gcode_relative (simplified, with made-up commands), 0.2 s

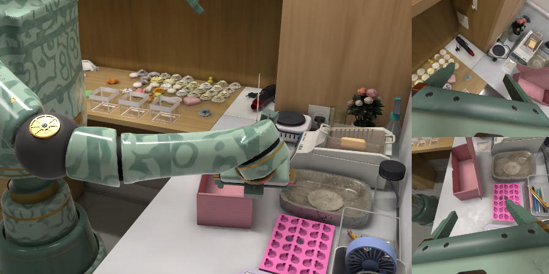R 577 -196 214, -3 67 -74, 100 3 -1, 110. L 364 480 406, 61 22 -76, 28 -96 -5, 110. Camera 585 -892 684, -12 87 -47, 99 14 0

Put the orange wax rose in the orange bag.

T2 G91 G1 X-0.4 Y2.6 Z-4.8 A1.8 B1.3 C-1.5 S110.0
